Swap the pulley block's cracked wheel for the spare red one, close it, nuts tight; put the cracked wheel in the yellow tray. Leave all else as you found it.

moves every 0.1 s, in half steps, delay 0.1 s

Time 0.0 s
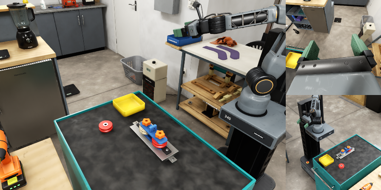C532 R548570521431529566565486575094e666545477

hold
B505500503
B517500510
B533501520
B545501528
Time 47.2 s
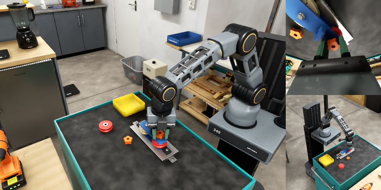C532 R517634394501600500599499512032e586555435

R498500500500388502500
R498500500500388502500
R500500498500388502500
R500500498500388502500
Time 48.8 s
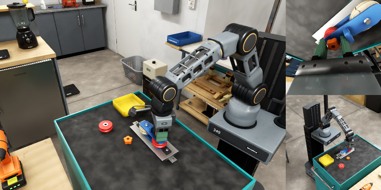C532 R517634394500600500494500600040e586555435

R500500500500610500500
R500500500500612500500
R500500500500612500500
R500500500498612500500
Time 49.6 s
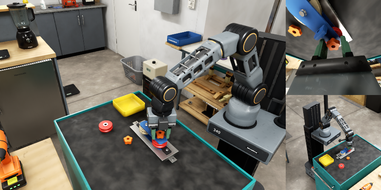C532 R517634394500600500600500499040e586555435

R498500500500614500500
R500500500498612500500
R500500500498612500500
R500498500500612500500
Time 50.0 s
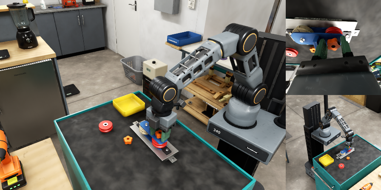C532 R517634394500600500566500425040e586555435

R500500500500612500500
R500500500498612500500
R500500500498612500500
R500500500500612500500
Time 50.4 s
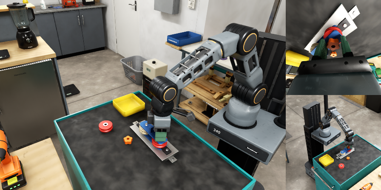C532 R517634394500600500489500401040e586555435

R500500500500612500500
R500500500498612500500
R500500500498612500500
R500500500498612500500
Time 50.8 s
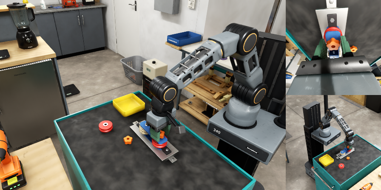C532 R517634394500600500419500441040e586555435

R500500500500612500500
R500500500500612500500
R500500500498612500500
R500500500498610500460
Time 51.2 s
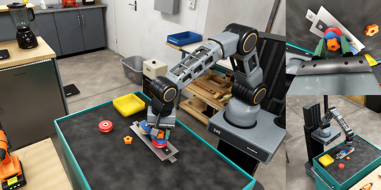C532 R517634394500600500402500520040e586555435

R500498500500590500500
R500500500500564498500
R500500500500534500500
R500500500500512500500
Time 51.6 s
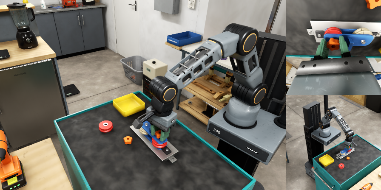C532 R517634394500600500430500571033e586555435

hold
hold
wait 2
R500500500500476500500
R500500500500450500500
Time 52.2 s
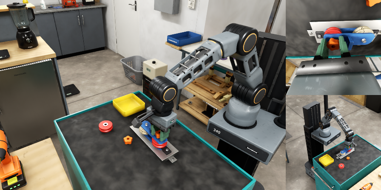C532 R517634394500600500430500571032e586555435

R500500500500422500500
R500500502500400500500
R500500502500390500500
R500500502502388500500
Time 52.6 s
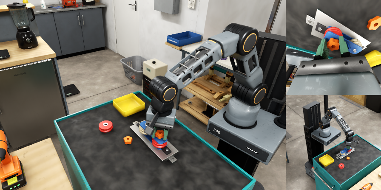C532 R517634394500600500401500517032e586555435

R500500502502388500500
R500500500500388500500
R498500500500388502500
R498500500502388502500
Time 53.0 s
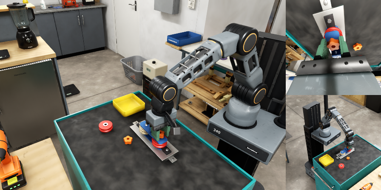C532 R517634394500600500421500439032e586555435

R498500500502388502500
R498500500500386502500
R498500500500386502500
R498500500500388502500
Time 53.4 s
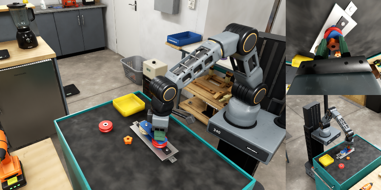C532 R517634394500600500493500400032e586555435

R498500500500388502500
R498500500500388502500
R498500500500388502500
R498500500500388502500
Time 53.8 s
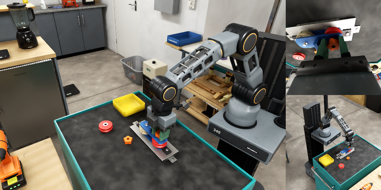C532 R517634394501600500569499427032e586555435

R498500500500388502500
R498500500500388502500
R498500500500388502500
R498500500500388502500
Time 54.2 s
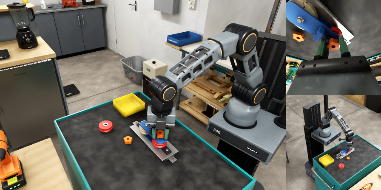C532 R517633394501600500600499502032e586555435

R500500500500388502500
R500500500500386502500
R500500500500386502500
R500500500500388502500
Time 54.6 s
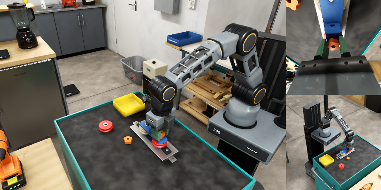C532 R517633394501600500566499575032e586555435

R500500500500388502500
R500500500500392502510
R500500500500410502508
R500500500500434502500
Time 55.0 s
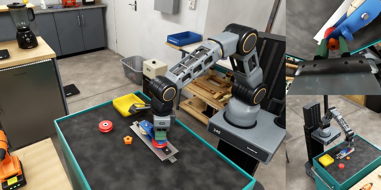C532 R517633394500600501492499600032e586555435

R500500500500466500500
R500500500500488500500
hold
hold
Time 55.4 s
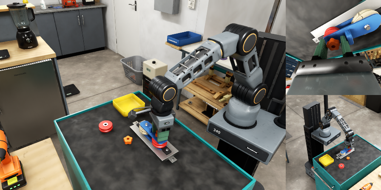C532 R517633394500600501469500595040e586555435

hold
hold
R500500500498524500500
R500500500498552500500
R500500500500580500500
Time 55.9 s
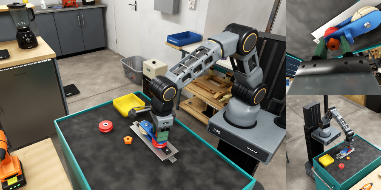C532 R517633394500600500481500598040e586555435

R500500500500600500500
R500500500500608500500
R500500500500612500500
R500500500500612500500
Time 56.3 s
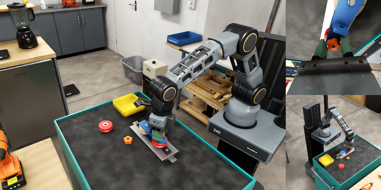C532 R517633394500600500552500586040e586555435

R500500500500612500500
R500500500498612500500
R500500500498612500500
R500500500500612500500
